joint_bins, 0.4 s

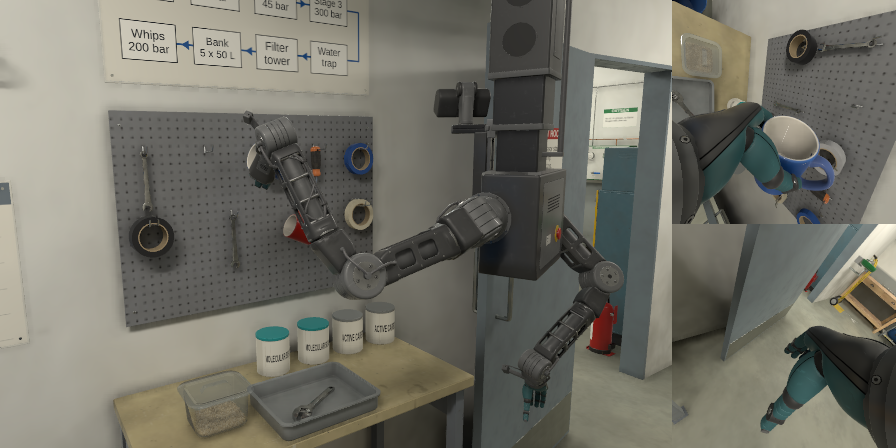R joints -47 12 -44 94 129 83 -26, -25 -153 752, 4 4 -100, 5 -100 -4, 96, tips 15 -12 123, 21 106 124, 4 106 125, -13 107 122. L joints 50 54 15 93 91 -98 122, 525 435 1561, 47 -87 12, -52 -16 84, 69, tips 15 -5 125, 21 -88 125, 4 -90 125, -12 -89 122. Torso joints 538. Base. Camera -354 1398 1601, 56 -81 -16, -82 -57 -1

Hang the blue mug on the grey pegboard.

127 129 128 128 128 128 129 255 128 128 128 128 128 128 128 128 128 128 128 128 126 128 130 130 128 128 129 144 128 128 128 128 128 128 128 128 128 128 128 128 128 160 206 99
